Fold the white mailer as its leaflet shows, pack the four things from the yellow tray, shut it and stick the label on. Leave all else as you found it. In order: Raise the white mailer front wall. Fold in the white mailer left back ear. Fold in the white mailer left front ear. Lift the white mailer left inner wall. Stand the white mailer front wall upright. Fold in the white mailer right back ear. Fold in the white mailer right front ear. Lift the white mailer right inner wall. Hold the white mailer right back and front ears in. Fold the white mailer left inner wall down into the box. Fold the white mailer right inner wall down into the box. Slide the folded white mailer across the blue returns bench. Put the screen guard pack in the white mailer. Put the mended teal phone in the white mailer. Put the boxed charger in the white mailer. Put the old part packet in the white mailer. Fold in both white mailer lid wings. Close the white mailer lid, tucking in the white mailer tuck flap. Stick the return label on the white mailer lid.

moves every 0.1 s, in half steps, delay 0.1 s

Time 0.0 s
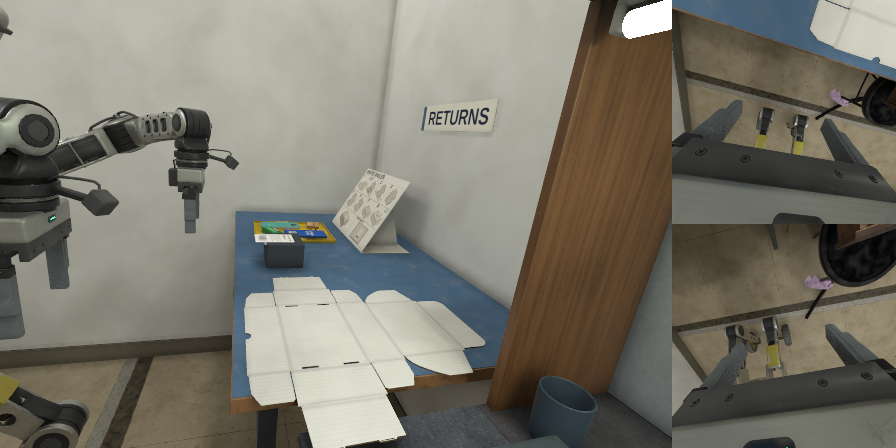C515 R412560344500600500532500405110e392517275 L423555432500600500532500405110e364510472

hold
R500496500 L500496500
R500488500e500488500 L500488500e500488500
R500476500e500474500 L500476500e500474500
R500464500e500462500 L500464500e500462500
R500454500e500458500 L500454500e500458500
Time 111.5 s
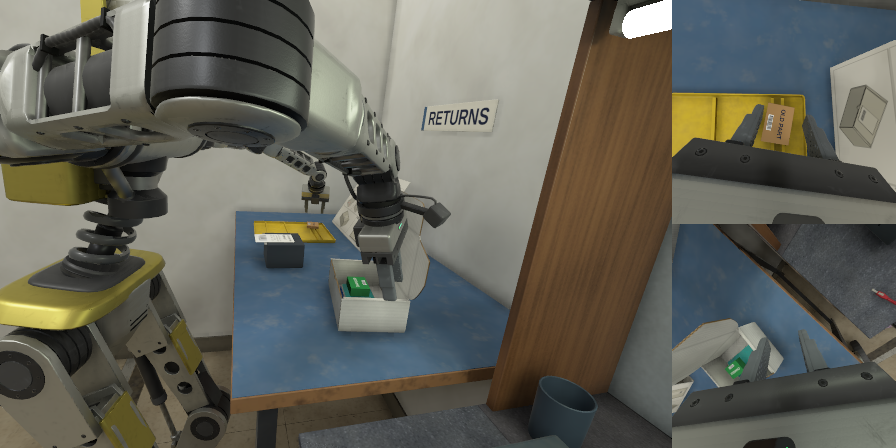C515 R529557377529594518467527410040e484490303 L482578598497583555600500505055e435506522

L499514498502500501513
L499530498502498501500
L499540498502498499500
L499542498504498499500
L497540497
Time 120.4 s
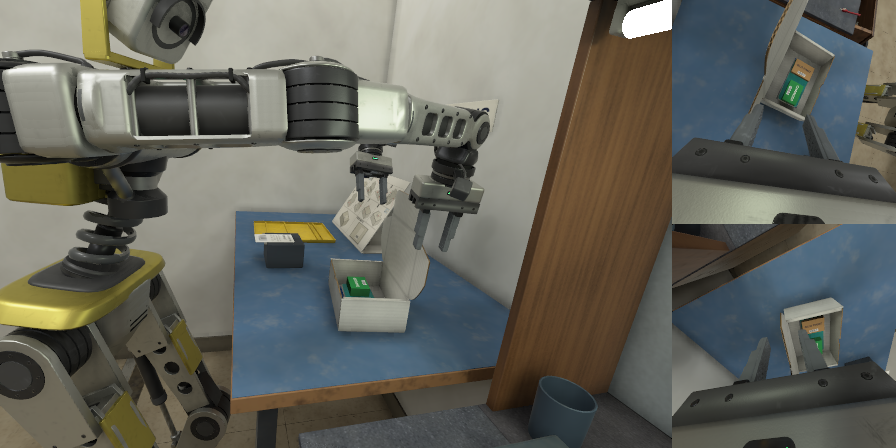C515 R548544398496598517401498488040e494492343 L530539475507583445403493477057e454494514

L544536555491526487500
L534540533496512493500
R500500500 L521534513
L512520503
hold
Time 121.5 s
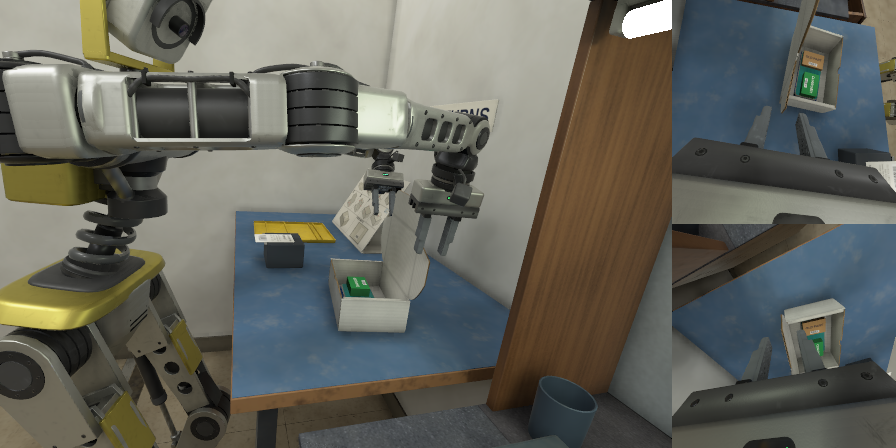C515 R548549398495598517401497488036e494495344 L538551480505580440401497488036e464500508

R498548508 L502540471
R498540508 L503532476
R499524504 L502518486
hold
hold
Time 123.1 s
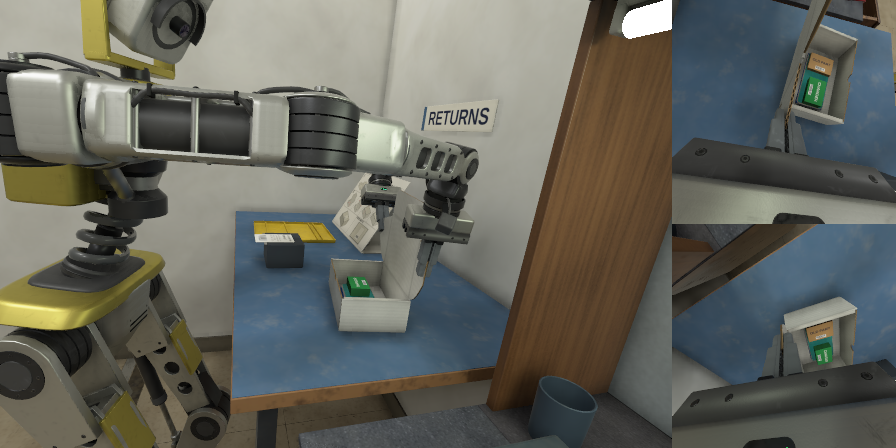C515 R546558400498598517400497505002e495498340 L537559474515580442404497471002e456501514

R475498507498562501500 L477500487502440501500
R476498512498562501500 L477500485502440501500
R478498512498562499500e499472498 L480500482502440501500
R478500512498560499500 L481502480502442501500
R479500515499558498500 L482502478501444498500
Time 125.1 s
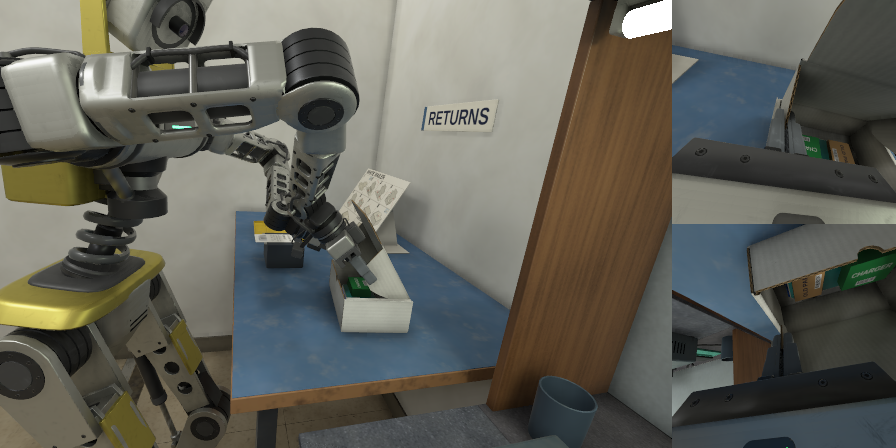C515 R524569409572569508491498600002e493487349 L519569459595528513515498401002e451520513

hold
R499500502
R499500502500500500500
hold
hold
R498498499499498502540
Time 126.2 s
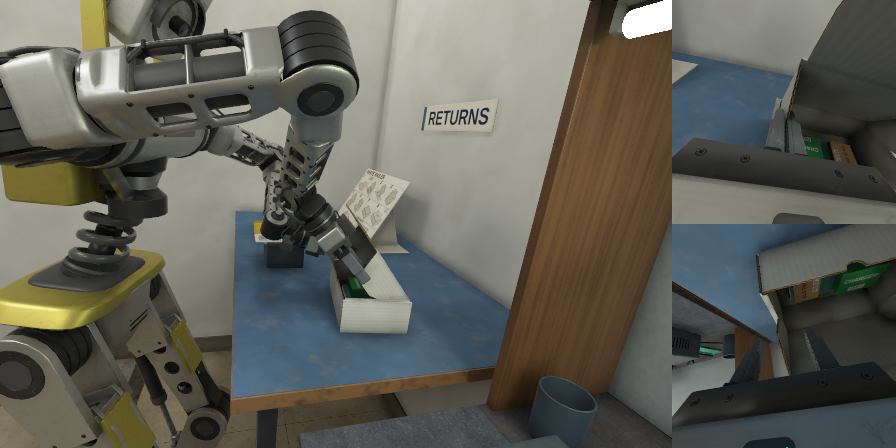C515 R517561408562578509485501599057e491477345 L518570459596525513514498401002e451521513

R444414498467456534500e473430463
R451406502457434531500e474438469
R472410517456420520500
R496420534461412511500
R517432555465408500500
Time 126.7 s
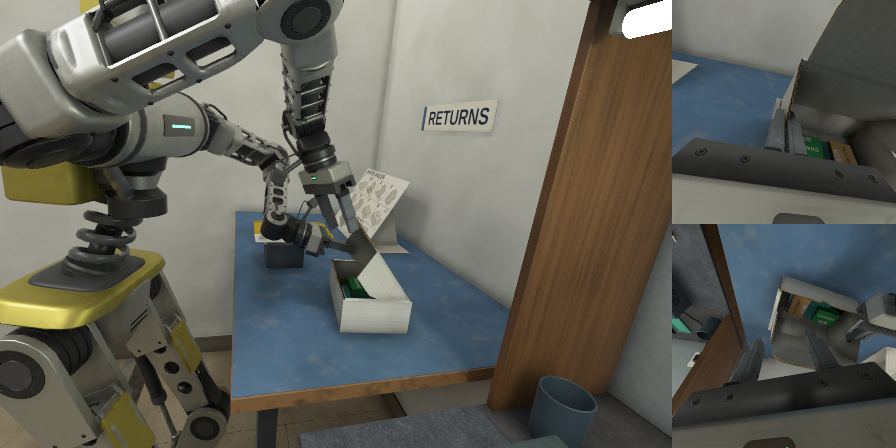C515 R507538411538592507431523569057e485464339 L518570459596525513514498401002e451521513

R533442570469406493500
R547460583470412487500
R556478585473420484500
R554502572481438488500
R544524548488460492500
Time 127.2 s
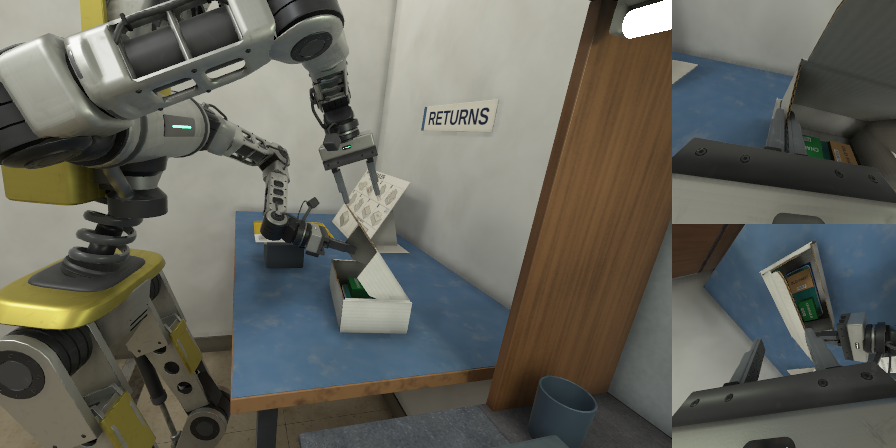C515 R519530431539591513408540498057e486469354 L518570459596525513514498401002e451521513

R522542525494480500500
R500550508497492510500
R482554499497498518500
R474554495497500524500
R478560496496500528500 L499504502
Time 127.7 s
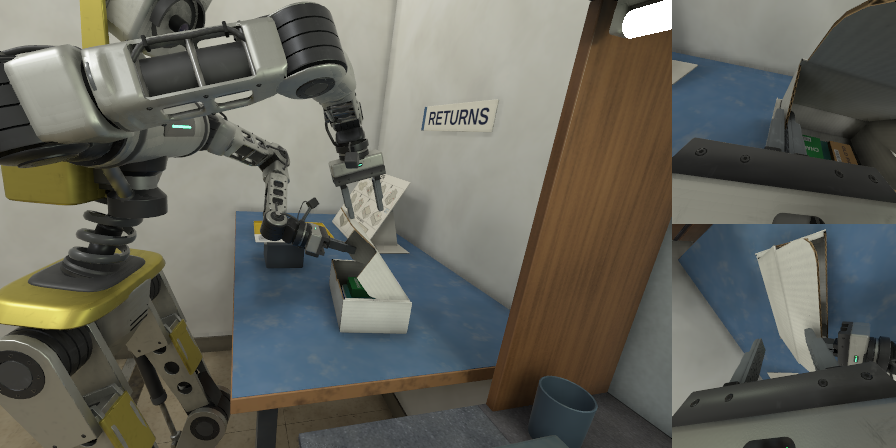C515 R519541434528595513405529488056e489478358 L518570459596524513514498401002e451521513

R488562497495500532500
R501562498495500532500
R510558501495500530500
R518552501496500520500
R524542503499500510500
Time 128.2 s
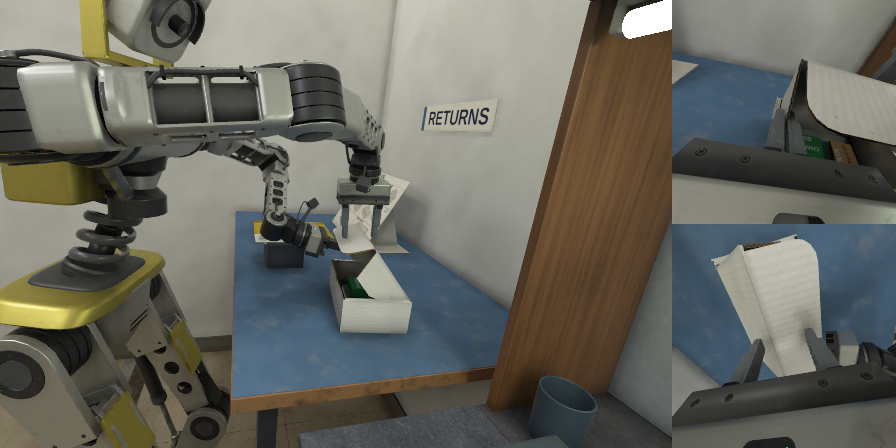C515 R519555434501600509401502487057e490492364 L518570459596525513514498401002e451521513

R518526501
R508512500500502500500
R504504499
hold
L499502502499500502512
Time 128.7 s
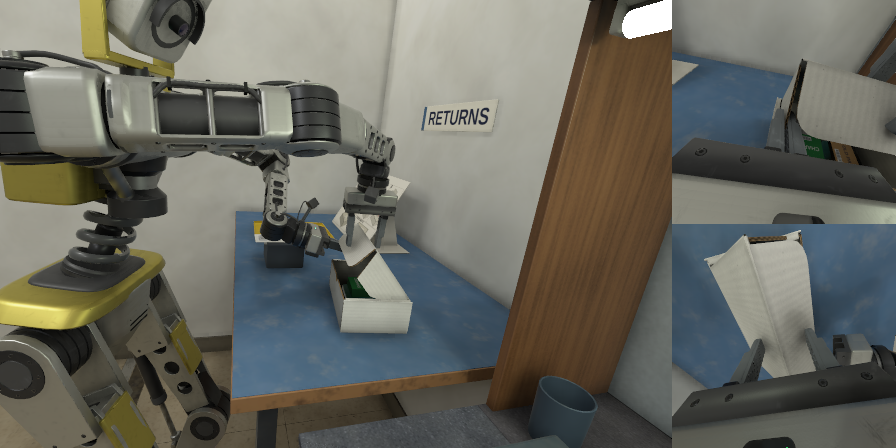C515 R520558434498600509401499487057e489495366 L518570459596525513514498401002e451521513

L498504499499498502500
L495502496
L485496494
L474492495499498502500
L462490501500500508500
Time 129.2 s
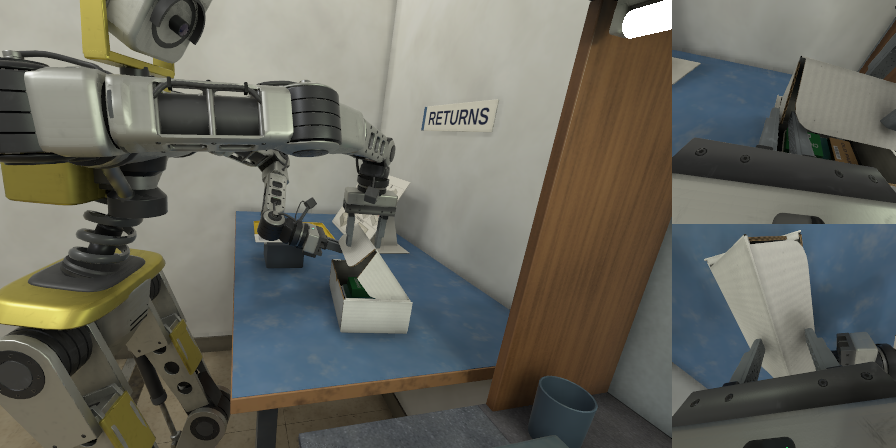C515 R520558434498600509401499487057e490495366 L515569458595526515516498401014e451522513

L457490512499502516500
L466500530497504532500
L483514537496504549500
L495532524493502558500
L503544505491502560500e508466502
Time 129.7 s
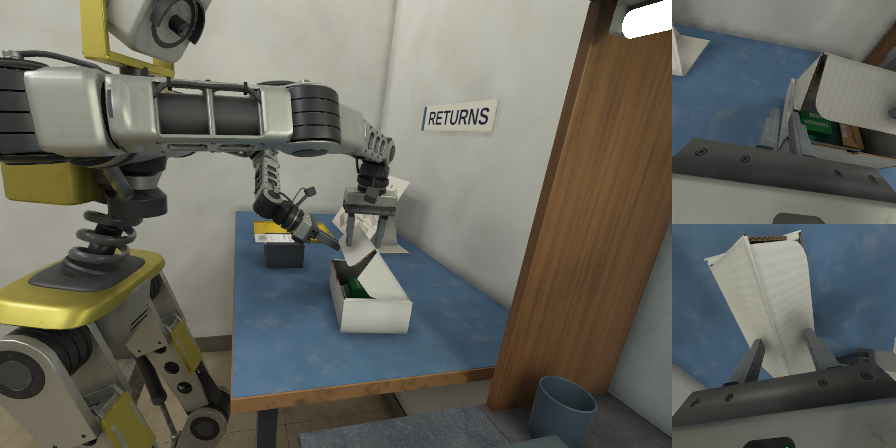C515 R520558434498600509401499487057e490495366 L508572464582557511514500401014e440512520

R502506499501500496500 L503540497493500546500
R502510499500500492500 L501526496496500526500
R499524498501500482500 L499516498499500512500
R495538496502500471500
R493542496505500468500
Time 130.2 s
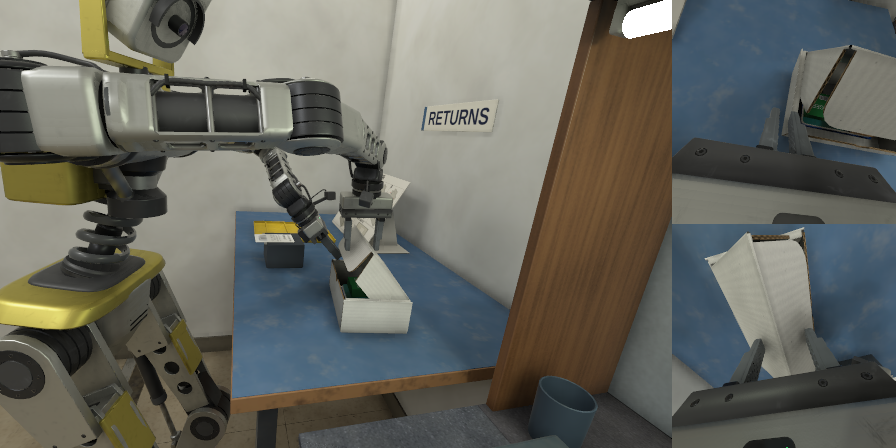C515 R519562434510599510401511487057e491493362 L508577464567574509513500401014e443509519

R495538496505500470500e501480488 L498510501
R499524498501500482500
R502512499500500492500
hold
hold
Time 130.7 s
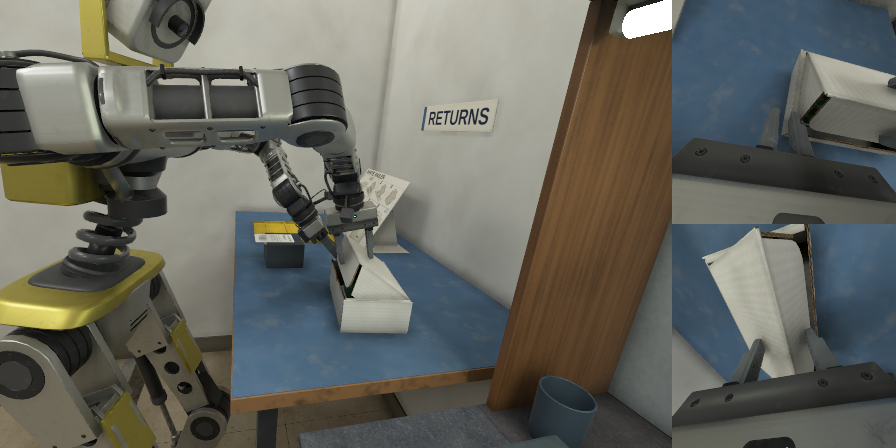C515 R518567434523597512404525487057e491491361 L508577464567574509513500401014e443509519

R502516499501502484500
R499528498504502474500
R492530498503500490500
R490528497497500516500
R490528497492500541500
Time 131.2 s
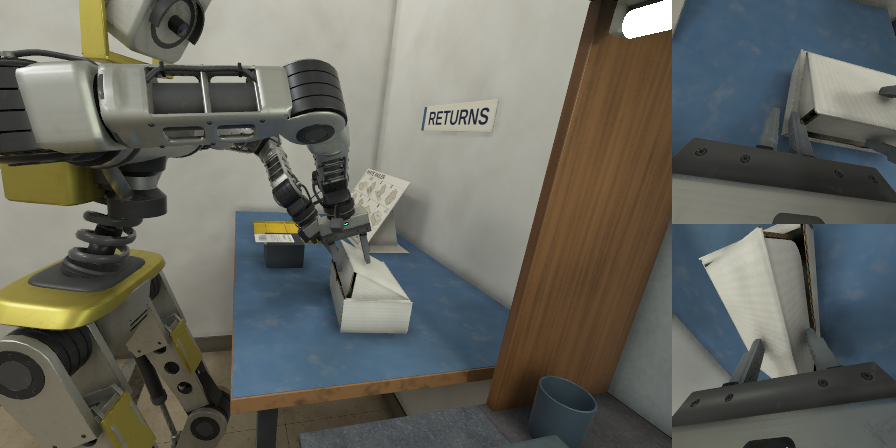C515 R516572434528595513405530488058e490491362 L508576464567574509513500401014e443509519

R490528497491500558500
R490530497494500555500
R492532498496500541500
R494522498498500522500
hold
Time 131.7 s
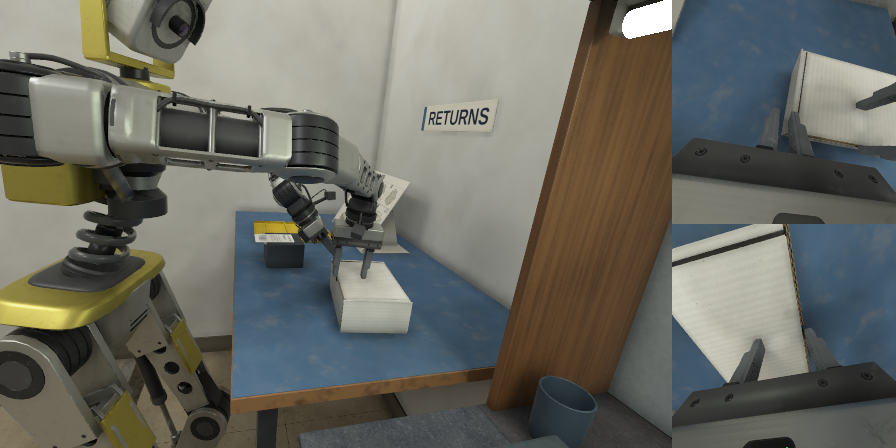C515 R514578434491599508401493487057e490504366 L508577464567574508513500401014e443509520

hold
R496490499 L498492501
R496470499 L498472501
R499442498 L500442500
R501426498 L500426500
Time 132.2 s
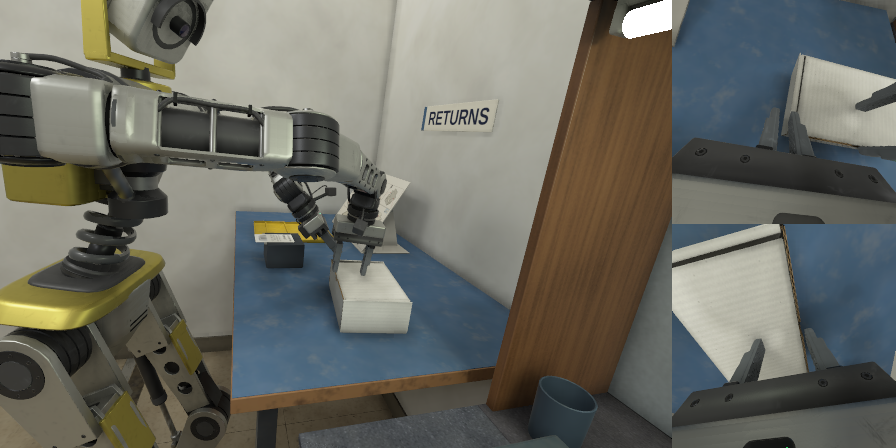C515 R514572433490599508401491487057e490501365 L508570464566574509513500401014e441507520

R500434500 L500432500
R500452500 L500450500
R500474500 L500474500
L500492500
hold
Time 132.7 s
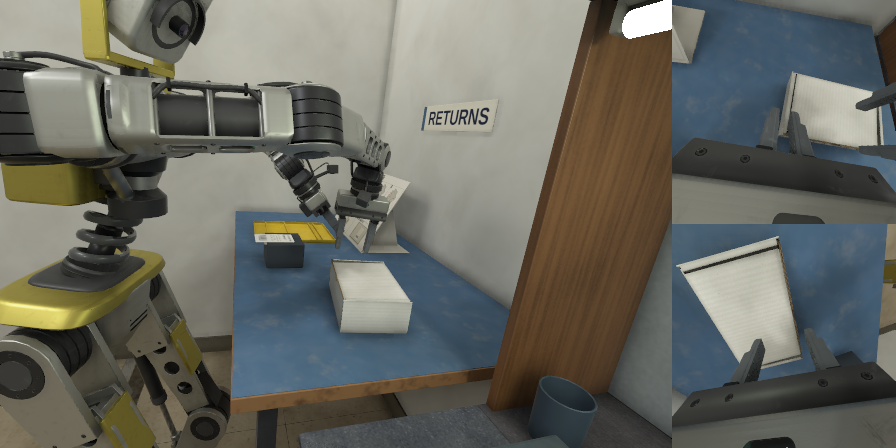C515 R514560433490599508401491487057e490495364 L508559464566574509513500401014e439504521

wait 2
B500500501
B498500507
B493500518
B488500532
R495498503 L497498503 B484499545
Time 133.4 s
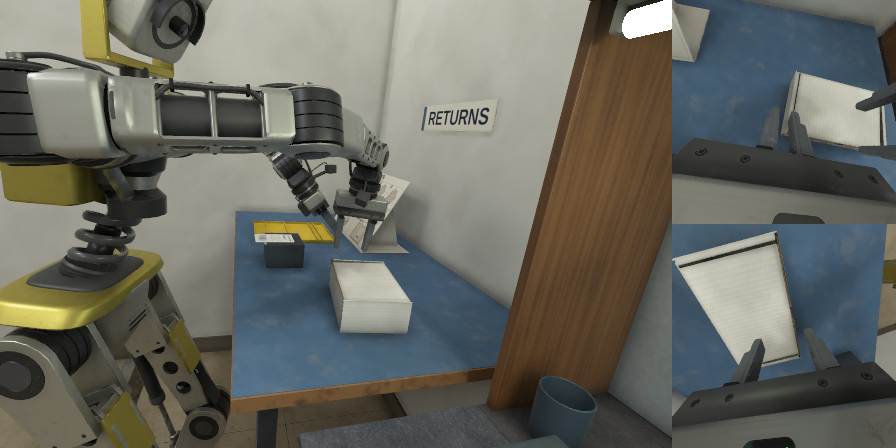C515 R509561438490599507402491482057e489495368 L502559468566574512518500402014e430504523

B480499556
B477499565
L498500499 B474498571
R499500502500498500500 B473498575
R500500500 L498500499 B473498577
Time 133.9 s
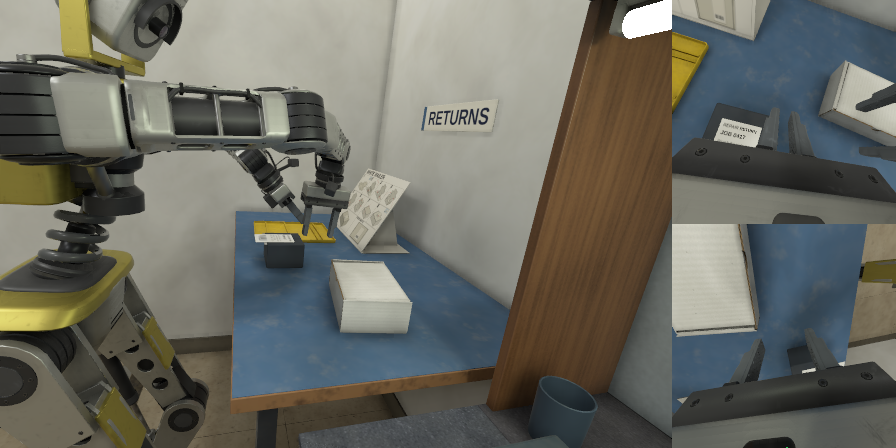C515 R486561458488599505408491462057e480495387 L473559486562574526538500408014e385504523

B474498576
B475498572
B477499565
B480499557
B483499546
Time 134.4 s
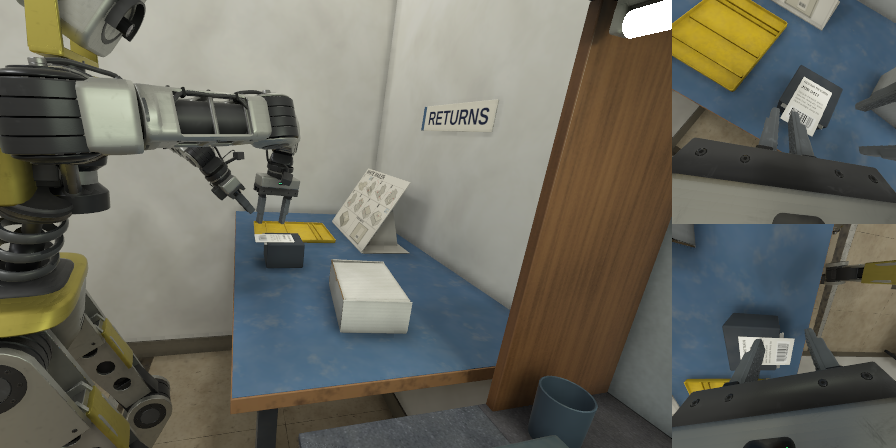C515 R453561475487599501422491438057e467495405 L433559498553574541561500421014e340504511

R502500499 B488499534
L504500499 B493500521
R504502499500502500500
L504502501
hold
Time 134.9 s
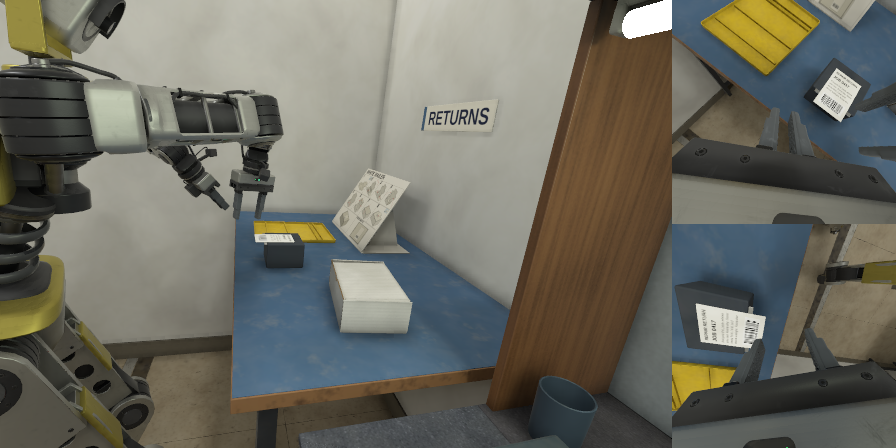C515 R442561478488599500427491432057e463495408 L419559500549574546568500427014e329504507

hold
hold
R511496493500500500460 L510506501500500500538
R526492483500500500460 L519512499502504501500
R548492466500500500460 L525518501518520503500
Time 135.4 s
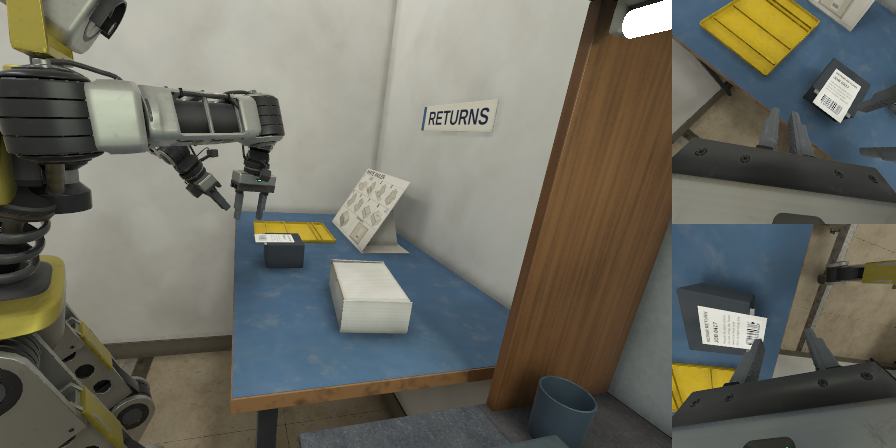C515 R443560477488599500427491432036e465494406 L421560500549574546568500427038e332504507

R564496452500500500479 L525520501533538508500
R582500443500506500500 L521516500543548511500
R591502437502512499500 L516510501547552510500
R595502434504522499500 L515508500549552512500
R595502434505528497500 L515508498549552512500
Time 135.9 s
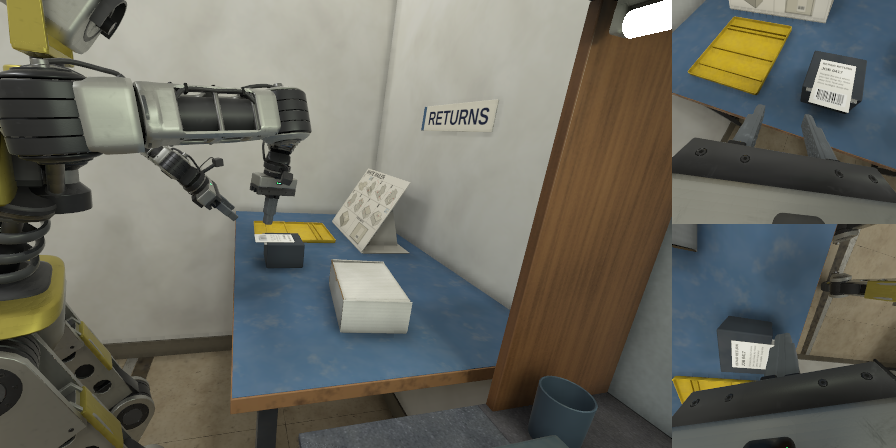C515 R463560463488599503423493437000e481492389 L427564500562562548535532412052e333507507

R596500435505530497500 L516508496549552512500
R596498437505530497500 L516508496548552514500e494496498
R596496437504528499500 L516506494550550515500e498492501
R596494437504528499500 L517504492550550515500
R596492437505526497500e520492427 L514502487547550516500
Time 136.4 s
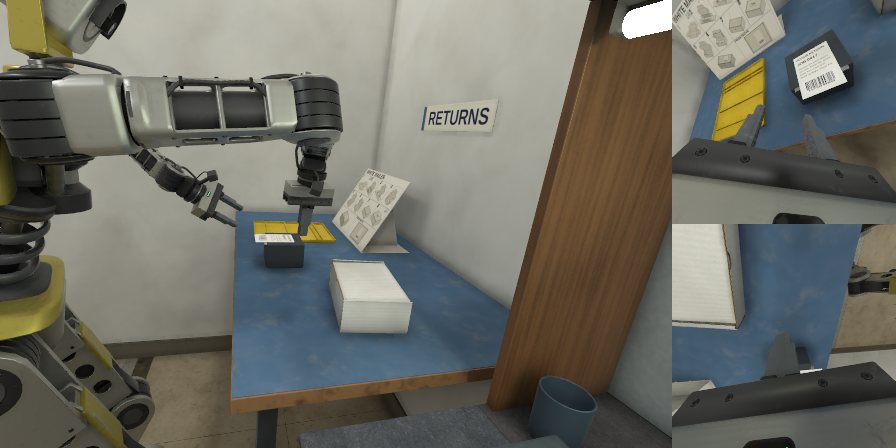C515 R489559446492599511409497460000e491491367 L431566499576550540489571431052e331507507

R594492436505524497500e514492431 L512498487547550518500
R595492434504522499500 L509496484549550519500
R596492435502522499500 L508496479547548518500e488496497
R595492434502520499500 L517502465533536514500
R592492435502518499500 L526510455521520508500
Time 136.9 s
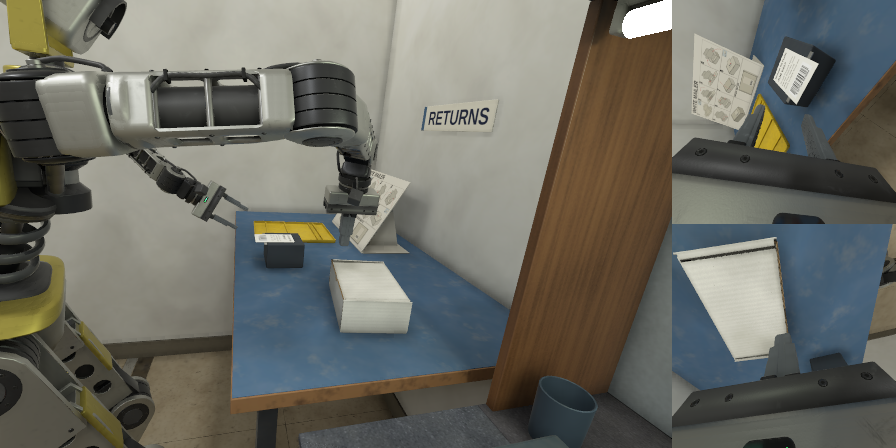C515 R516557426497599516402500482000e494490351 L434566493584549524454587481052e331505507

R584496441 L530516463509510505500
R572500448500504500500 L526516483
R553502461 L514512496
R535502475
R516502488
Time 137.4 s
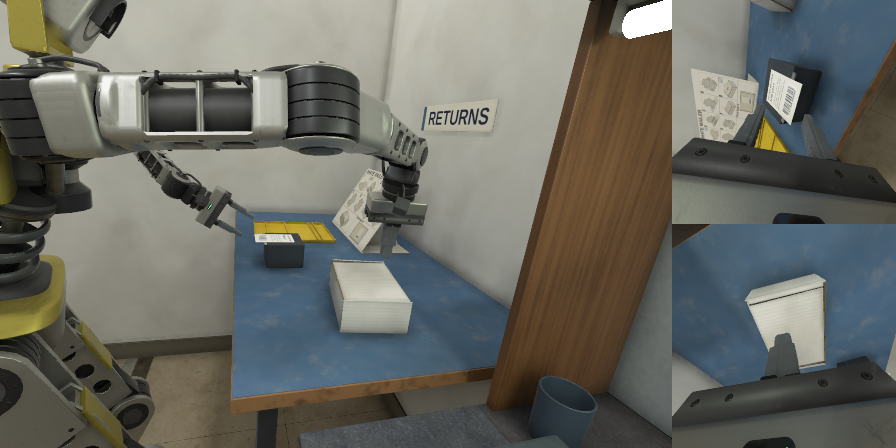C515 R533556415497598517401500487000e494493345 L440569488583550522451586487052e340507509

hold
R502500501
hold
hold
L510506503500498500500
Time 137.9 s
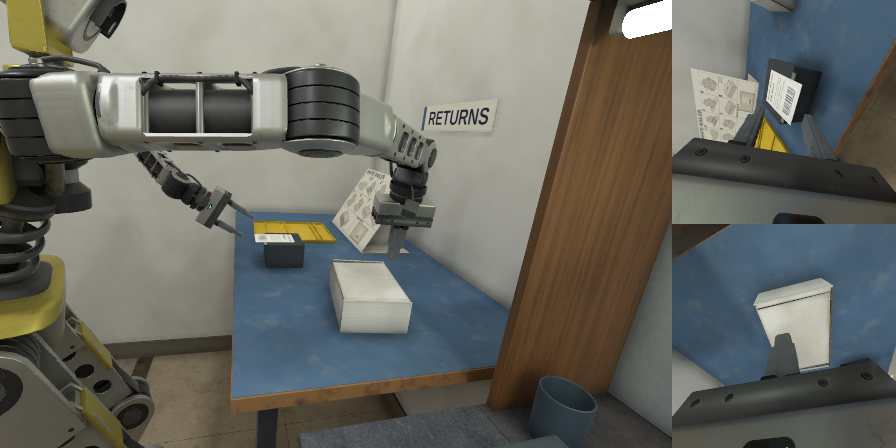C515 R534557414497598517401500487000e494493346 L440569488584550522452586487052e339507509

L519512506
L527518506500498500500
L529520507500498500500
L529518509
L526516510
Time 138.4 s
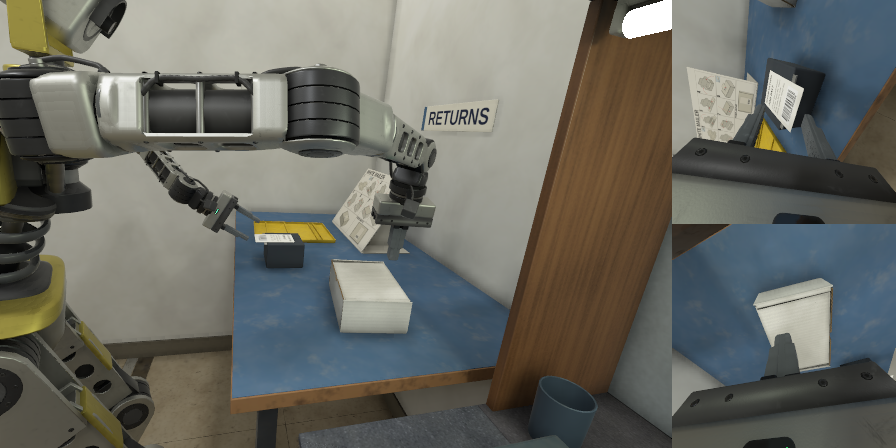C515 R534557414497598517401500487000e494493346 L446573490583550524452587486052e347510510

L523514507
L517510505
L510506503
hold
hold
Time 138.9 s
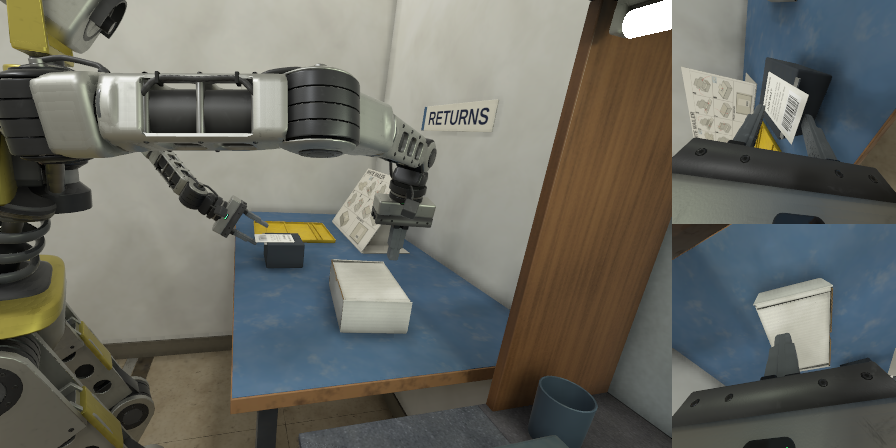C515 R534557414497598517401500487000e494493346 L450576491583550524452587486052e351511510

hold
L500500500500500500460
L500500500500500500460
L500500500500500500462
hold
hold
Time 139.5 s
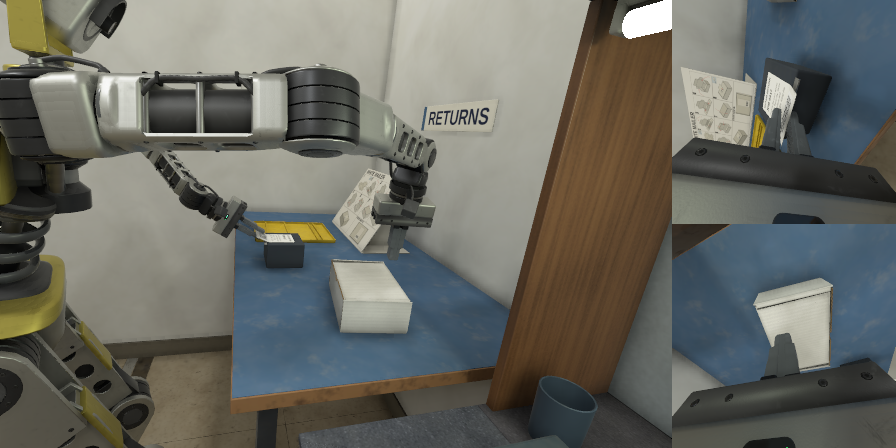C515 R534557414497598517401500487000e494493346 L450576491583550524452587486000e351511510

hold
hold
hold
L496488499
L492472498e489478503
L487458496
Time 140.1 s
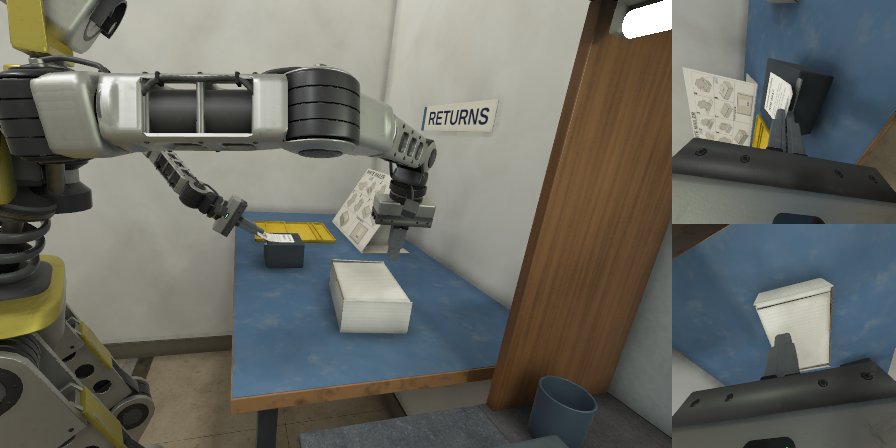C515 R534557414497598517401500487000e494493346 L449573491583550524452586486000e350509510

L489448495
L499444489
L515446477
L544462459
R500500500 L569480441e602494499
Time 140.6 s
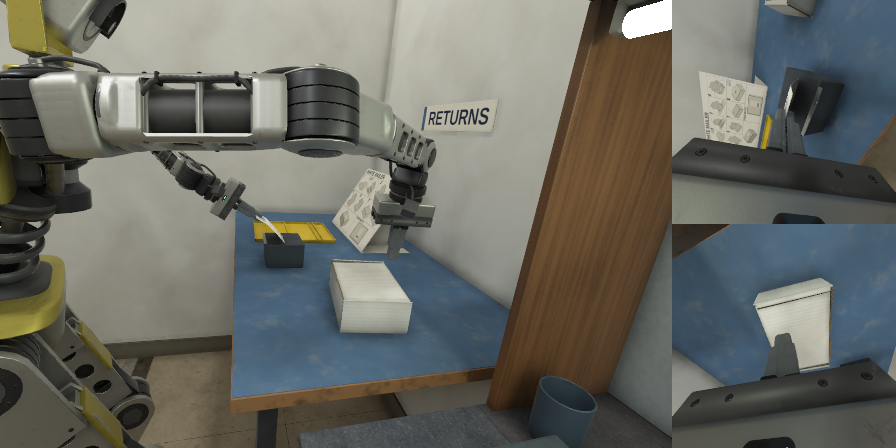C515 R534556414498598517401500487000e494493346 L452560485583550524452587486000e353503510

L582488433e624496489
L584488433e621496479
L584488433500502500500e610496472
L584488435499504502500e599494467
L586486436499506502500e590492462
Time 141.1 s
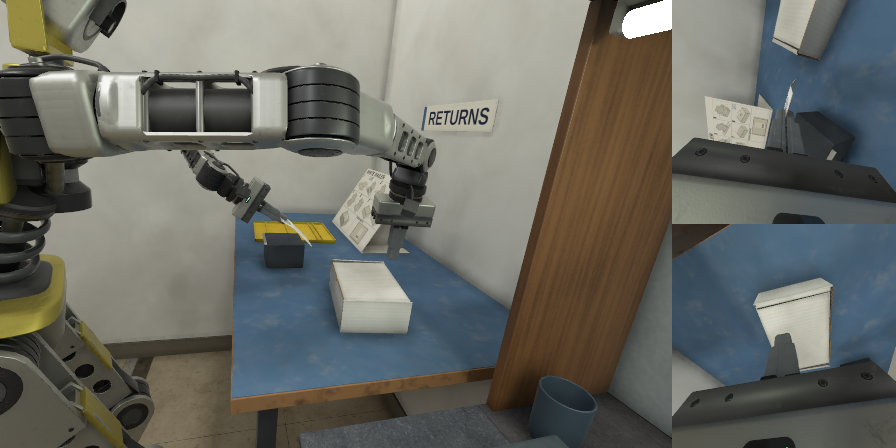C515 R534557414498598517401500487000e494493346 L474557468583551523451586487000e383502504

L586486436499508502500e586492457
L586486434499510504500e579492452
L584486433498510506500e574492449
L584490435498510506500e569490441
L584494433498510506500e567490436
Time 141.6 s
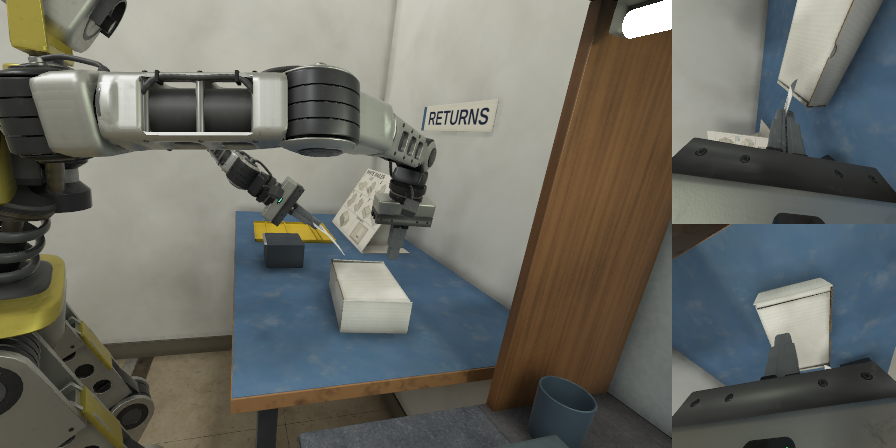C515 R534556414498598517401500487000e494493346 L497554450582554516447584490000e404500490

L584496433498508506500e565496429
L582498433499508504500e559504426
L575504437499506502500e554512424
L568510445e545514424
L554512458e534514435
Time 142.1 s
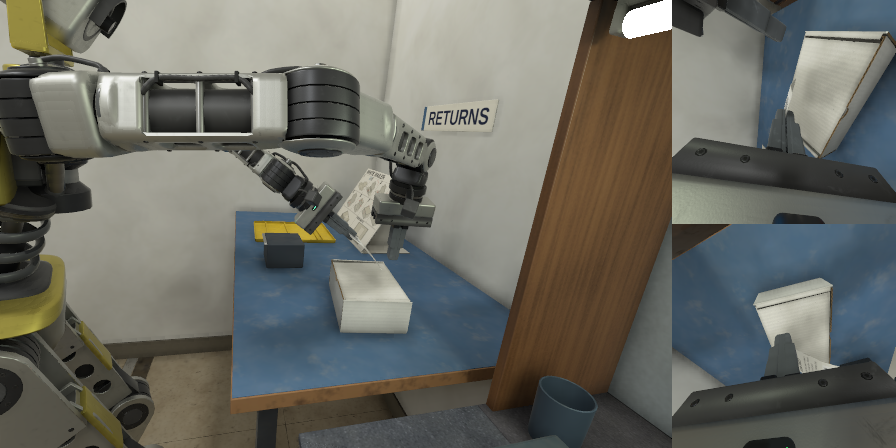C515 R534557414498598517401500487000e494493346 L518554432581557510443582492000e420501470

L538512471e522516452
L518508489e511512476
L505504497e502504494
hold
hold
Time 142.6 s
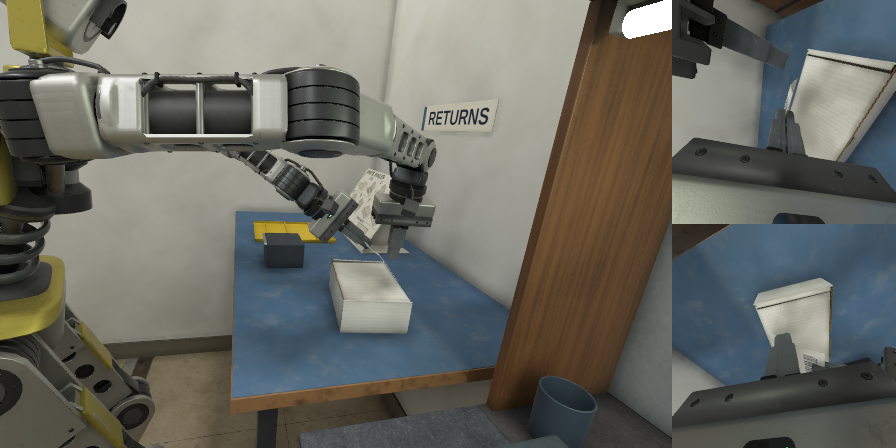C515 R534556414498598517401500487000e494493346 L523555428581557510443582492000e423503463

R500508506 L499516502
R502516515 L498532501
R501524525 L494538500
R502528530 L488534499
R501532534 L482530499
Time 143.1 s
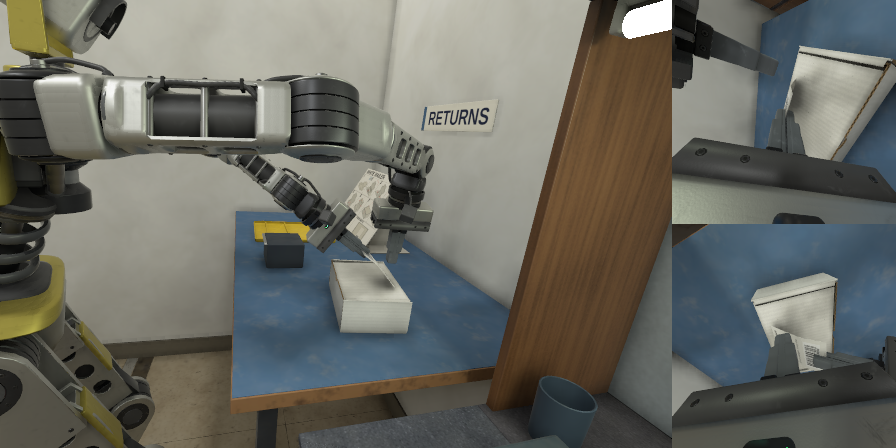C515 R534561418497598517401500487000e495496351 L522562428581557510443582492000e422507464

R502534536 L480528498
R500534535 L482532497
R500532535 L486536498
R500534535 L488536499
R502534536 L492534500
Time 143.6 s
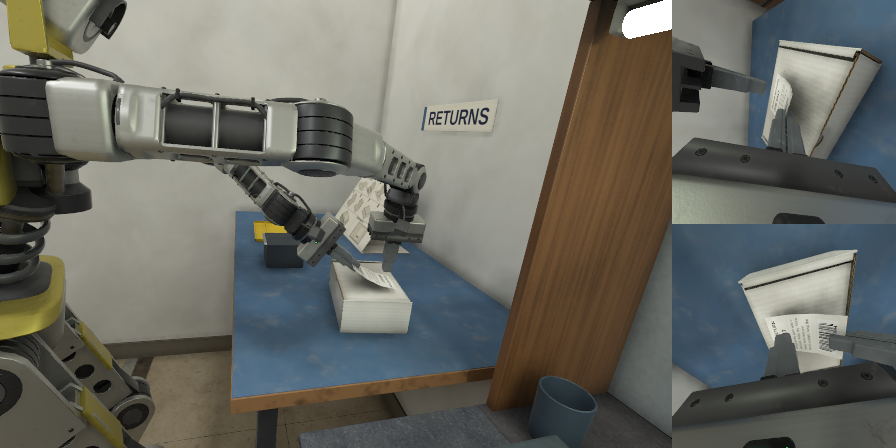C515 R534571429497598517401499487000e493501362 L517572428581557510443582492000e421513465

R502534530 L494526498
R500534521 L496520499
R501530511
R501522504
R500512500
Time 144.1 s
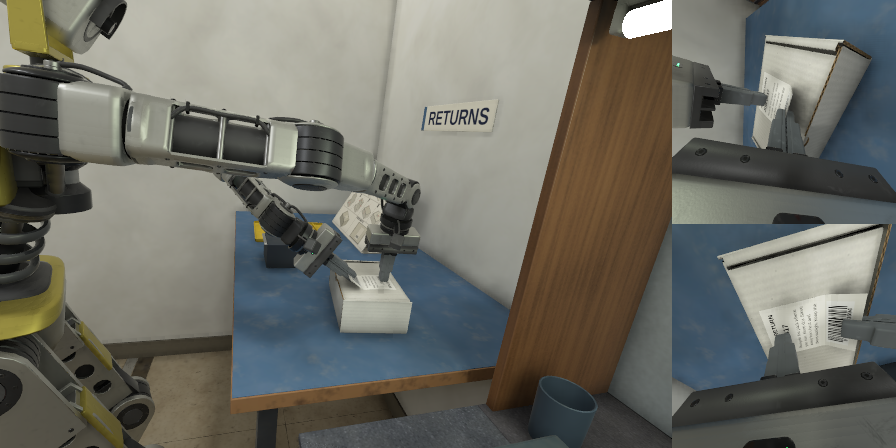C515 R535577433497598517401500487000e491507369 L517576428581557511443582492000e421516464

R500508500
R498496499
R492486498
R476484495
R462492493e509474461
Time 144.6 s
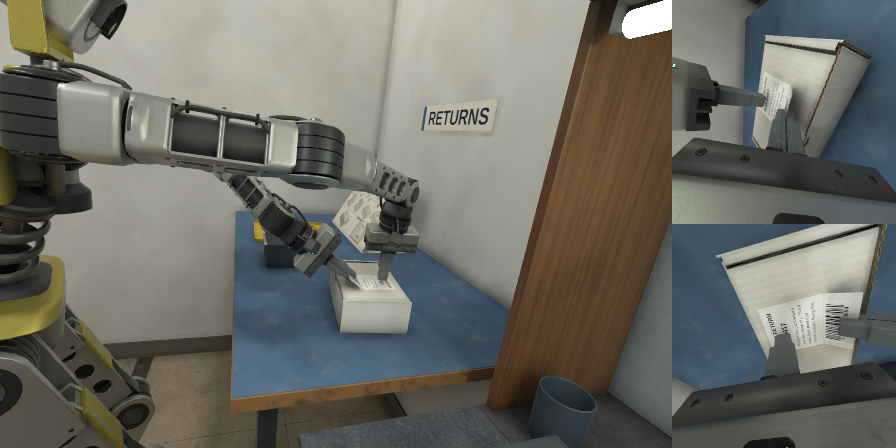C515 R533576432498598517401500487000e492505366 L517575428581557511443582492000e421516465

R462504495
R472512496
R486516498
R496518499
R500512500
